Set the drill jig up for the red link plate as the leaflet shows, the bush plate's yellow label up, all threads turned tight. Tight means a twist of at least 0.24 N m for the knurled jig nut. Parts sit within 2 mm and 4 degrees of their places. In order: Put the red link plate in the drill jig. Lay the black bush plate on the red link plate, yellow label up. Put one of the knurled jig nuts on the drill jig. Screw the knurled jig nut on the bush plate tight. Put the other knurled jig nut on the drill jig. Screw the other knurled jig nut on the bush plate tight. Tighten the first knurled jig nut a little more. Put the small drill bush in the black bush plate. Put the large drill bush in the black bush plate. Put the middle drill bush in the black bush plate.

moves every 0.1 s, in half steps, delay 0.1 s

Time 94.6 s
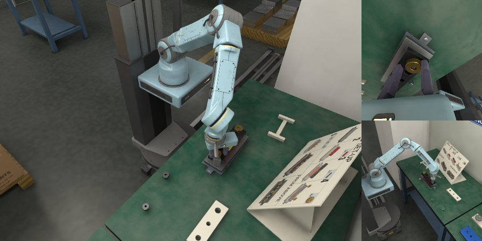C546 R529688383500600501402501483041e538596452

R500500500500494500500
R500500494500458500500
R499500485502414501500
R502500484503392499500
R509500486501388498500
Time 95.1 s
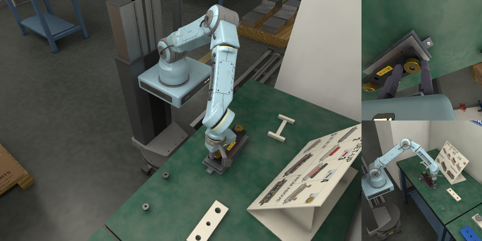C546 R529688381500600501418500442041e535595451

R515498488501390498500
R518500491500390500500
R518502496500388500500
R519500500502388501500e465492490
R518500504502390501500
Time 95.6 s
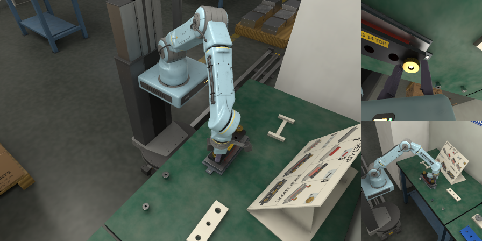C546 R533688379499600500512500401041e526593447

R516500508503390499500
R515500512503390499500
R511500512501388498500
R507500515500388500500
R506500519500390500500
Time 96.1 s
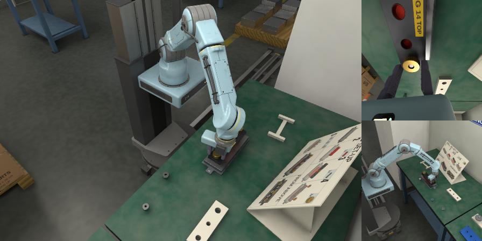C546 R536688382499600500592500462041e517591445

R502500518500390500500
R496500518502388501500
R491500514503388499500
R488500511501394498460
R490500505500432500500e466500494
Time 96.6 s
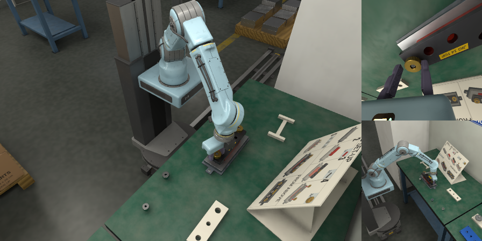C546 R536688386500600499572500569038e505588445

R493500502500476500500
R494500498
hold
hold
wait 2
R500500494499550502500
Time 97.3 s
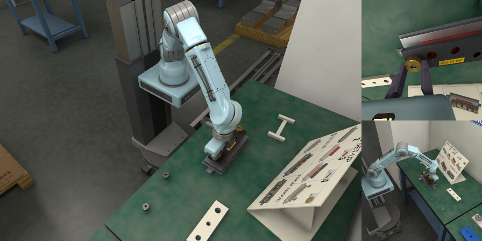C546 R535688387501600499564500577030e502589444

R502500488499598502500
R501500485499614502500
R499500485499616502500
R496500486499618502500
R495500485499616502500
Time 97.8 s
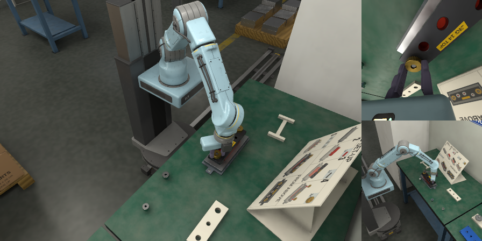C546 R536688384500600499600500498030e513589446

R491500488499616502500
R489500490499616502500
R488500492499614502500e530510504
R489500494499614502500
R489498496499614502500
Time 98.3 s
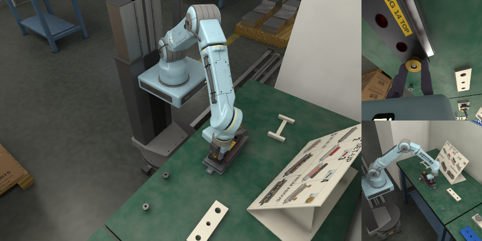C546 R534688381499600500544500410029e522592447

R488498498499612502500
R489498500500614500500
R491498501498612499500
R493498502497600501500
R496498501497584501500
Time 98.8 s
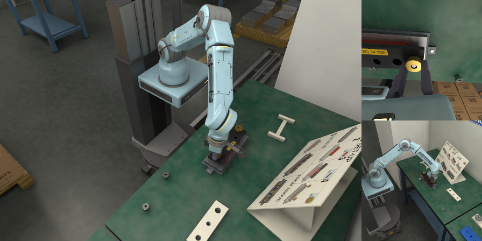C546 R530688381500600501451501413029e529593449

R497498501497568501500
R498498499497556501500e515502505
R499498496498534499500
hold
R500498494498506499500
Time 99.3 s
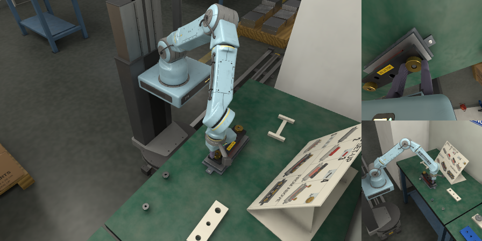C546 R529688383500600502412501452029e535594451

hold
hold
R501498492498502499512
hold
R502498494
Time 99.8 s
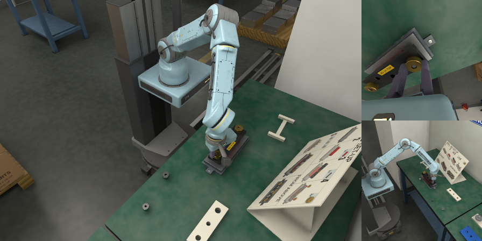C546 R529688382500600501412501453034e534595451

hold
R500496500
R499486497
R498474499500496500504
R502474507500478500500
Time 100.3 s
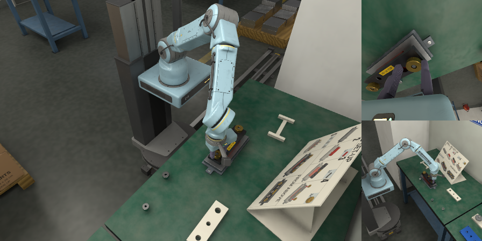C546 R529686382501600501411501454041e534593452

R509480516500454500500
R515486522500430500500
R520490526500410500500
R522492529502402501500
R520494526502402501500
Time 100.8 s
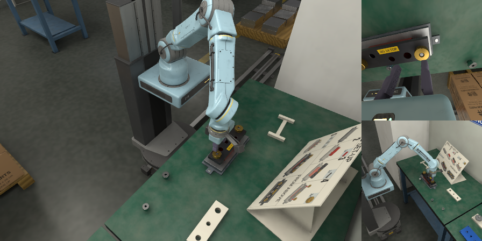C546 R532681386500600500446500416045e530587455

R519496524502400501500
R517496523503400499500
R515498522501400498500
R515498522500400500500
R517498523502400501500
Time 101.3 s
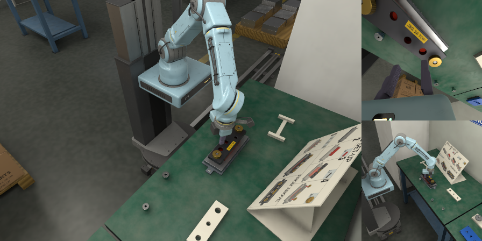C546 R537680394499600500546500411045e522581458

R516498521502400501500e468490499
R514500520500400500500
R516498521501402498500
R516500521503402499500
R514500520502400501500
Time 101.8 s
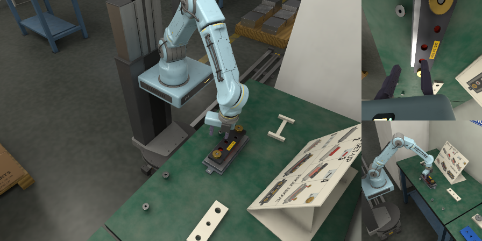C546 R541680399499600499597500477045e516579458

R516500521500400500500
R517500523500400500500
R516500521500400500500
R516500521501400498500
R515500522501400498500
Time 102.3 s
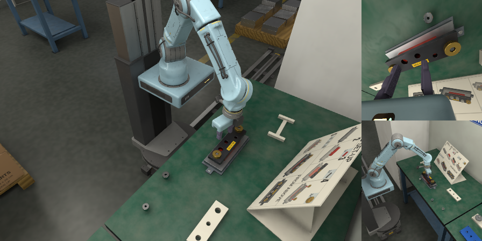C546 R546680406500600499567501574045e509577457

R517500523500400500500
R519502526500400500500
R519504526502402501500e477504488
R520504528502402501500
R522506529500404500500
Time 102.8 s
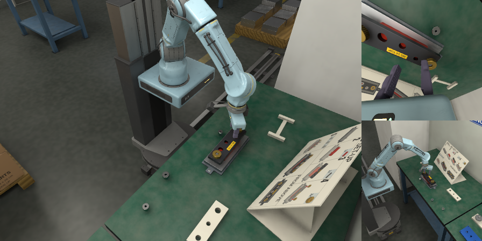C546 R551680412500600500479501598045e504578455

R520508528501418498500
R514512520501440498500
R509520510500468500500
R506528502500490500500
R503528499
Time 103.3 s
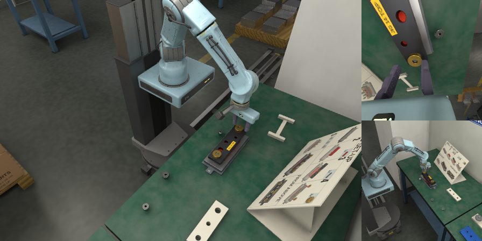C546 R555683418501600500430501571045e503580453

R503522497500502500460
R500504500500500500500
hold
R500500500500500500511
hold
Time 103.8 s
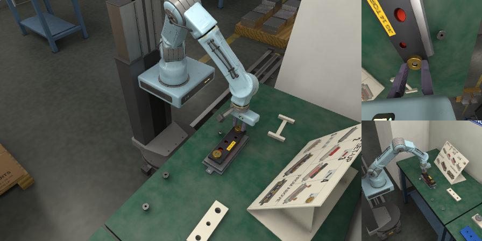C546 R555686418501600500429501571014e504581452

hold
hold
hold
R500496500
R499494502
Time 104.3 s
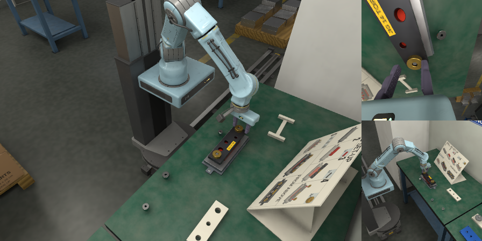C546 R555685418501600500429501571045e503581452

R497494503
R494496504
R497498503499502502500
R499500502
hold
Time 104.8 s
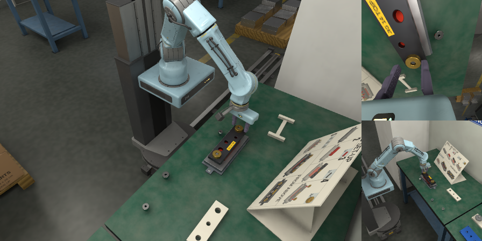C546 R554684418500600500430500571045e503580453

hold
hold
R500506500
R500514500
R500516500
R501514498
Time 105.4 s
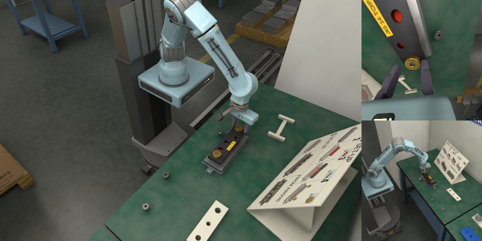C546 R554686418500600500430500571045e504581452

R503510497
R506506496
hold
hold
R500500500500500500460
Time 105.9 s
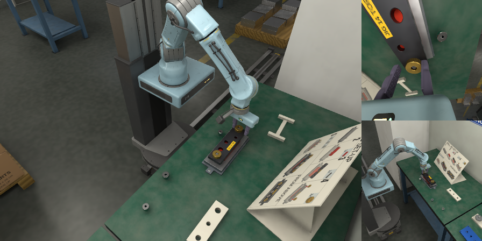C546 R555688418500600500430500571045e505582451

R500500500502500501460
R500500500502500501460
R500500500500498500466
hold
hold
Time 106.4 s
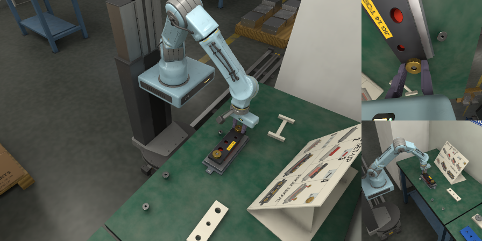C546 R555688418500600500429500571029e505582451

hold
hold
R505500504500546500500
R511500506500594500500
R513500505500610500500
R512500502497608501500
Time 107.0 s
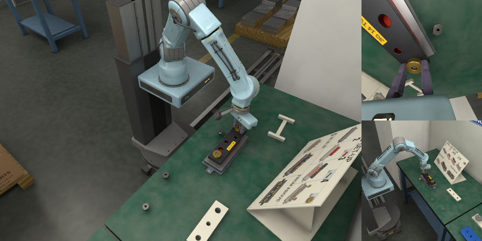C546 R556688418500600500458500591029e508581453

R513500498497608501500
R512500496499610502500
R511500493497610501500
R510500491497608501500
R507500487499608502500
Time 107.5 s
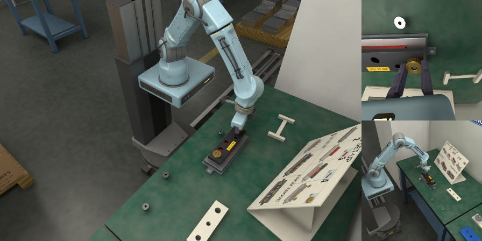C546 R560688418500600500565499576029e521579459

R505500487499608502500e531502513
R501500485499610502500e530502513
R499500485499608502500e533504516
R495500485499608502500e533504516
R492500487499610504500e533504516
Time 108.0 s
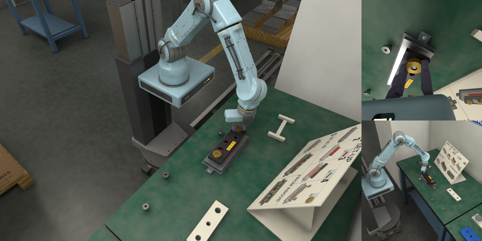C546 R562688415501600500599499483029e529580463

R489500488499610504500
R487498489499608502500
R486498493499610502500
R485498495499610502500
R484498498499610502500
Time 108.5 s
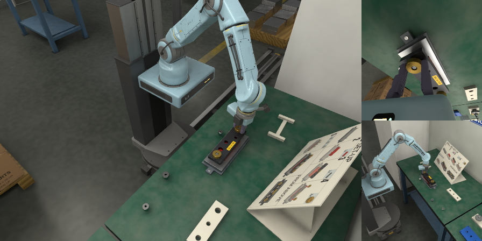C546 R559688412501600500535500406029e538582468

R483498500499608502500
R484498503499598502500
R488498504499584502500
R490498505499572502500
R494498504500556500500
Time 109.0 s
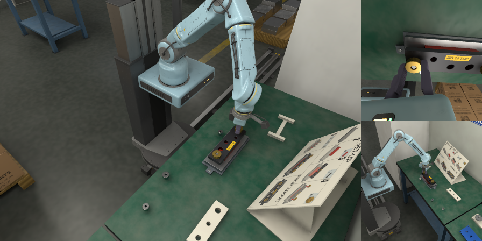C546 R556688412500600500450500414031e546584473

R497498503500534500500
hold
hold
R500500500500502500510
hold
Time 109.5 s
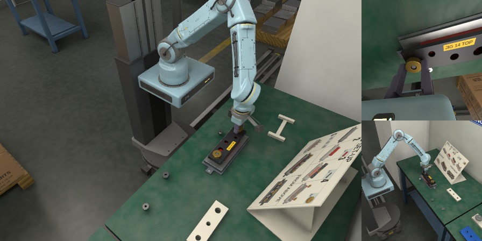C546 R555688412500600500433500426031e547584474

R500500500500500500500
hold
R500498500
R498484499
R494472498500498500492
